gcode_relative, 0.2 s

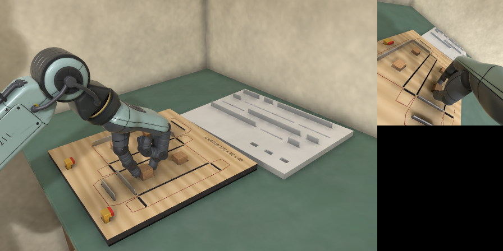R 514 -53 40, 0 -1 -100, 98 -20 0, 9, tips 20 36 148, 21 74 150, 8 54 76, -13 52 67. Base. Camera 176 -535 447, 61 63 -48, 70 -72 -5

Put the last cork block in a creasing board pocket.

G91 G1 X-0.2 Y0.0 Z-2.8 A0.0 B0.0 C0.0 S9.4
M100 (thumb) -1.5 -8.0 1.9
M100 (index) -0.6 7.5 2.0
